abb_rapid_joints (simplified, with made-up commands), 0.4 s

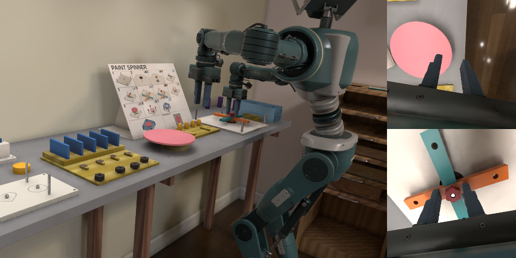R joints 62 32 -75 107 -113 96 167, 411 -100 57, 0 0 -100, -99 12 0, 37. L joints 70 98 -67 133 -85 90 -69, 284 379 178, 0 -1 -100, -97 26 0, 32. Torso joints 391. Base. Camera -350 1370 389, 53 -81 -25, -81 -57 10
T_ROB_R: MoveAbsJ [62.0,31.8,-75.1,106.6,-112.6,95.8,167.2], v10, fine, tool0;
T_ROB_R: g_MoveTo 36.7;
T_ROB_L: MoveAbsJ [70.0,98.2,-66.9,133.0,-85.4,90.3,-69.5], v10, fine, tool0;
T_ROB_L: g_MoveTo 31.8;
Set_torso [391.0];
Set_base [0.0,0.0,0.0];

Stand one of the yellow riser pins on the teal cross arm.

T_ROB_R: MoveAbsJ [65.7,25.0,-74.9,102.4,-110.2,98.8,163.3], v150, fine, tool0;
T_ROB_L: MoveAbsJ [70.0,98.2,-67.0,132.9,-85.4,90.2,-69.6], v10, fine, tool0;
Set_base [0.0,0.1,0.0];
